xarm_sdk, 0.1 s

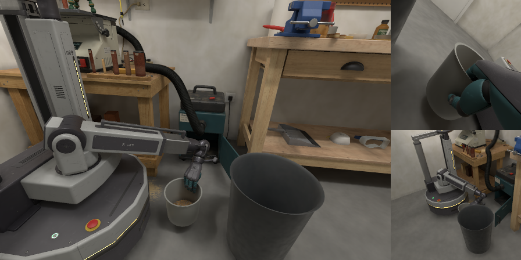R 515 137 162, -5 -18 -98, -23 -95 19, 0, tips 17 43 120, 22 58 122, 4 51 122, -12 52 118, -27 55 107. Camera 570 -532 842, -8 89 -45, 99 11 4
arm.set_servo_cartesian([515.0, 136.8, 161.6, 168.9, 0.4, -13.4])
arm.set_gripper_position(0)
arm.move_thumb(17.2, 43.0, 120.4)
arm.move_index(21.9, 58.3, 121.8)
arm.move_middle(4.1, 51.4, 121.6)
arm.move_ring(-12.0, 52.0, 118.3)
arm.move_little(-26.8, 55.2, 107.2)

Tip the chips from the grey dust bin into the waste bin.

arm.set_servo_cartesian([515.0, 136.9, 161.7, 168.6, 0.6, -13.4])
arm.set_gripper_position(4)
arm.move_thumb(18.8, 72.5, 102.4)
arm.move_index(20.2, 40.2, 114.9)
arm.move_middle(5.1, 42.2, 116.6)
arm.move_ring(-11.9, 48.5, 116.7)
arm.move_little(-27.4, 55.4, 107.6)
